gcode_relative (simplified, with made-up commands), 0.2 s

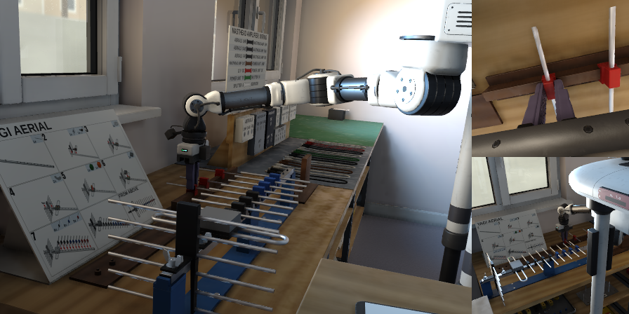R 811 -93 52, 0 0 -100, 1 -100 0, 13. Base. Camera 282 1065 410, 32 -92 -21, -94 -34 6

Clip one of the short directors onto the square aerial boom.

G91 G1 X-0.8 Y0.3 Z12.0 A0.0 B0.0 C0.0 S0.0
